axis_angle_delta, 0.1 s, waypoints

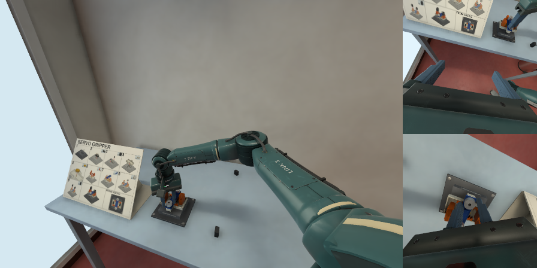R 533 -120 886, 0 0 -100, 18 98 0, 31. L 439 270 981, 51 -52 -69, -71 -71 0, 110. Base. Camera 111 -44 1362, 81 -44 -39, -48 -88 0

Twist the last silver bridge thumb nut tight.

right position: 0.0 0.0 0.0; rotation: 0.01 0.03 1.00 12.9
left position: 0.0 0.0 0.0
base: 0.0 0.0 0.0
